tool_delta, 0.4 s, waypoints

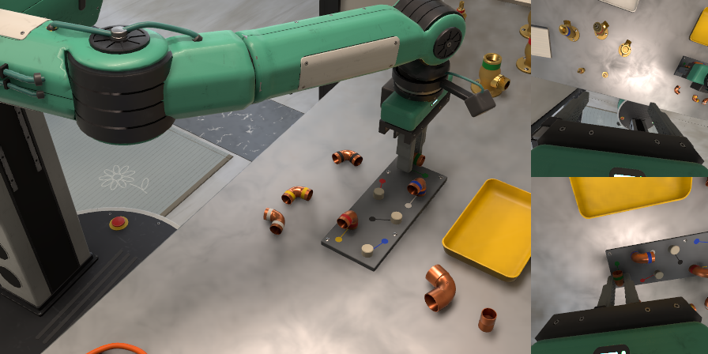R 170 659 729, 0 100 0, -60 0 -80, 16. L 242 443 974, 0 100 0, -52 0 -85, 110. Camera 688, -3 69 73, 100 5 0

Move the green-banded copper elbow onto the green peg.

R501499499500500500517 L501500501
